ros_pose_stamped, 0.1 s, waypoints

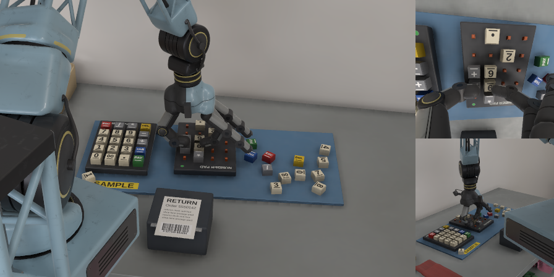R 668 16 42, 3 -8 -100, 36 -93 9, 21, tips 0 -21 153, 30 124 157, 0 23 158, -30 124 157. Camera -520 -524 998, 75 32 -58, 41 -91 3
pose: {position: {x: 0.6678, y: 0.0157, z: 0.0421}, orientation: {x: 0.982, y: 0.184, z: 0.009, w: 0.045}}
gripper: {position: 0.0206}
thumb: {thumb_x: 0.0000, thumb_y: -0.0208, thumb_z: 0.1528}
index: {index_x: 0.0303, index_y: 0.1237, index_z: 0.1575}
middle: {middle_x: 0.0000, middle_y: 0.0231, middle_z: 0.1584}
ring: {ring_x: -0.0303, ring_y: 0.1241, ring_z: 0.1574}

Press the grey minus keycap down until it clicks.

pose: {position: {x: 0.6678, y: 0.0151, z: 0.0284}, orientation: {x: 0.982, y: 0.182, z: 0.007, w: 0.050}}
gripper: {position: 0.0266}
thumb: {thumb_x: 0.0000, thumb_y: -0.0278, thumb_z: 0.1608}
index: {index_x: 0.0303, index_y: 0.1241, index_z: 0.1572}
middle: {middle_x: 0.0000, middle_y: 0.0227, middle_z: 0.1602}
ring: {ring_x: -0.0303, ring_y: 0.1240, ring_z: 0.1575}
